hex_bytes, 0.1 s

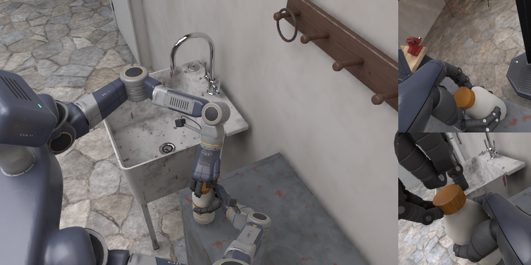R -28 978 579, -87 47 14, 16 1 99, 53, tips 11 12 123, 21 79 125, 5 83 125, -12 88 122, -27 87 109. L -17 892 578, -1 100 -2, 28 2 96, 26, tips -5 -26 121, 26 -63 124, 10 -72 125, -10 -41 56, -22 -42 51. Camera 2002, -2 75 67, 100 3 0

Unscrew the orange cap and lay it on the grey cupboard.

8008008007947E78339918008008008008008008008008008008008008008008007FD7FC80280580661DD6E8147F17F38008008007F88187F2800800800800800800
